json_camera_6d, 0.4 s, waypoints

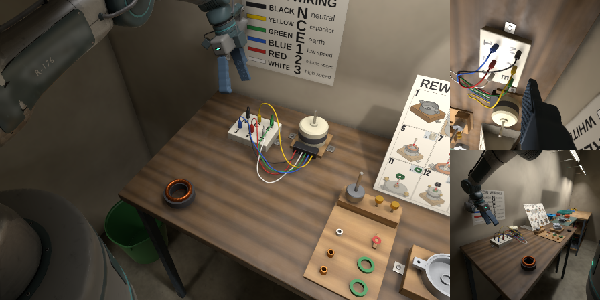R 58 -217 995, 37 75 54, 51 -65 56, 90. Camera 1557, -8 -69 -72
{"arm": {"position": [0.058, -0.217, 0.995], "rotation": [-0.775, -0.076, 0.627, 0.515, -0.652, 0.557], "gripper": 0.090}}

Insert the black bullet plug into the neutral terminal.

{"done": true}
